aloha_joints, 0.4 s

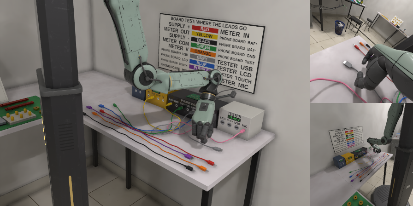R joints -6 8 79 -25 -114 144, 442 -59 31, 7 -6 -100, -76 -64 -2, 18, tips 22 30 129, 23 82 130, 8 52 90, -13 48 80. Torso joints 801. Base. Camera -195 -1003 643, 36 85 -38, 93 -38 3
[-0.113, 0.131, 1.382, -0.435, -1.982, 2.507, 0.15, 0.022, 0.030, 0.129, 0.023, 0.082, 0.130, 0.008, 0.052, 0.090, -0.013, 0.048, 0.080, 0.801, 0.000, 0.000, 0.000]

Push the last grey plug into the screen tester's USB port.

[-0.045, 0.208, 1.233, -0.376, -1.956, 2.560, 0.09, 0.022, 0.035, 0.129, 0.023, 0.077, 0.130, 0.008, 0.052, 0.090, -0.013, 0.048, 0.079, 0.801, 0.000, 0.000, 0.001]
